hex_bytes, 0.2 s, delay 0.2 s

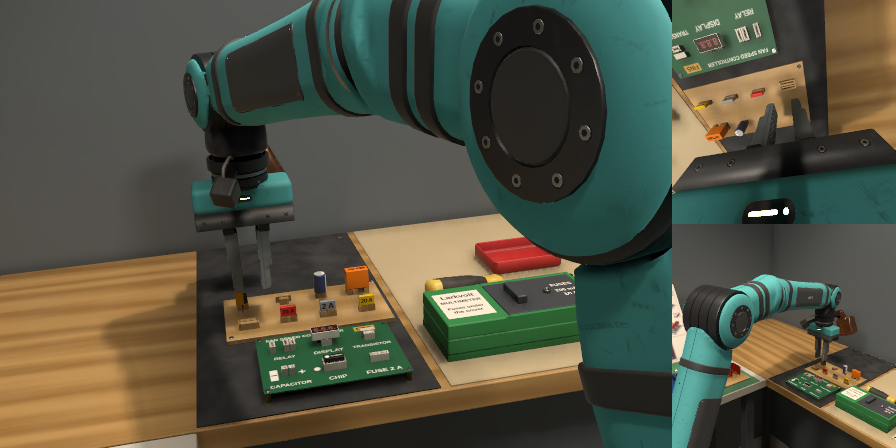R -121 331 758, 1 100 -1, -98 0 -19, 21. Camera 391, -2 33 94, 100 6 0

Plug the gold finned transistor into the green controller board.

7CD81780A800800800CE0
